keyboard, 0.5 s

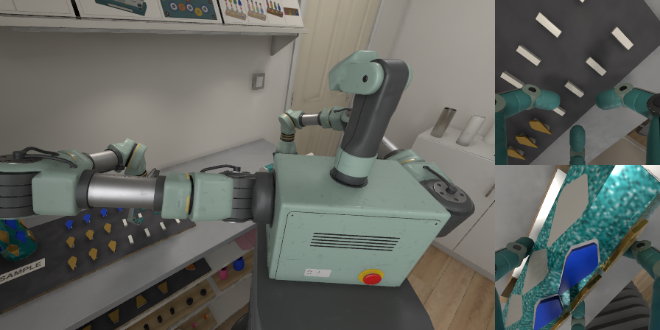R 207 588 904, 4 100 -5, 61 -7 -79, 100, tips 0 -61 147, 49 30 147, -48 29 147. L -312 574 554, 0 100 0, 96 0 28, 43, tips 0 30 132, 25 -14 132, -25 -15 132. Base. Camera 659, 3 54 84, 100 -5 0

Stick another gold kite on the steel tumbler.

R> x24 thumb 0 14 -1 index -10 -7 -1 middle 12 -7 -1 L> a74 f52 s54 q13 x1
